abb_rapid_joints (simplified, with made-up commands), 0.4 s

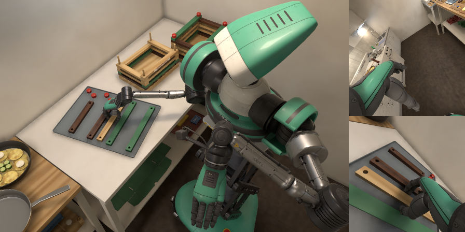R joints -17 13 39 109 2 -70 32, 288 -568 23, 0 0 -100, 48 -88 0, 40, tips 15 20 124, 24 74 126, 6 74 125, -10 40 66, -21 39 59. L joints 107 53 -71 121 75 -115 87, 409 198 450, 0 1 -100, -87 -50 0, 96, tips 15 12 123, 21 -106 124, 4 -106 125, -13 -107 122, -28 -104 102. Torso joints 388. Base. Camera 674 420 1244, -40 -49 -77, -76 65 -3
T_ROB_R: MoveAbsJ [-17.0,13.4,38.6,108.9,2.4,-69.9,32.2], v10, fine, tool0;
T_ROB_R: g_MoveTo 39.5;
T_ROB_R: Set_thumb [14.7,19.5,124.0];
T_ROB_R: Set_index [23.5,74.0,125.6];
T_ROB_R: Set_middle [6.0,74.1,125.2];
T_ROB_R: Set_ring [-9.9,40.0,65.9];
T_ROB_R: Set_little [-21.4,39.3,59.4];
T_ROB_L: MoveAbsJ [106.6,53.4,-71.1,120.7,75.1,-115.3,86.7], v10, fine, tool0;
T_ROB_L: g_MoveTo 96.0;
T_ROB_L: Set_thumb [15.1,12.0,123.1];
T_ROB_L: Set_index [21.1,-105.7,124.2];
T_ROB_L: Set_middle [4.0,-106.3,125.3];
T_ROB_L: Set_ring [-12.5,-106.9,121.6];
T_ROB_L: Set_little [-28.1,-104.4,102.2];
Set_torso [387.6];
Set_base [0.0,0.0,0.0];

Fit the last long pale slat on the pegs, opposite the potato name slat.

T_ROB_R: MoveAbsJ [-17.2,13.0,38.4,108.6,2.2,-69.3,32.3], v20, fine, tool0;
T_ROB_R: g_MoveTo 22.0;
T_ROB_R: Set_thumb [15.8,35.3,121.0];
T_ROB_R: Set_index [22.5,63.5,123.7];
T_ROB_R: Set_middle [6.1,65.5,123.2];
T_ROB_R: Set_ring [-9.9,40.0,63.9];
T_ROB_R: Set_little [-21.4,39.3,57.4];
